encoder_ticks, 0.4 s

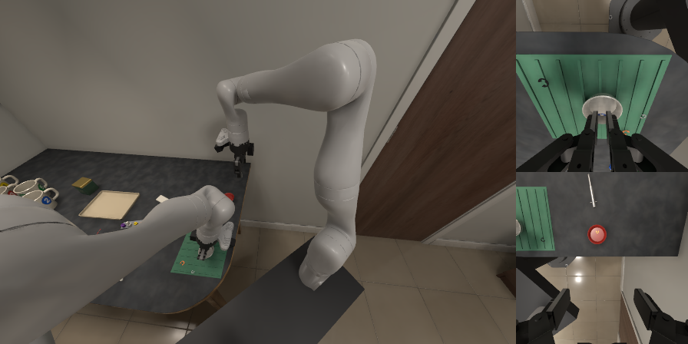R joints 7 18 2 91 -1 71 44, 489 -285 213, 0 0 -100, 76 -65 0, 85. L joints 68 37 9 97 14 53 61, 341 -28 49, 19 22 -96, -77 64 0, 11. Camera 12 -46 709, 59 -40 -70, -56 -83 0
2132,2257,2071,3080,2041,2853,2553,85,2822,2469,2147,3150,2202,2653,2737,11

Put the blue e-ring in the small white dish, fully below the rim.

2132,2257,2071,3080,2041,2853,2553,85,2824,2483,2146,3155,2204,2635,2729,10
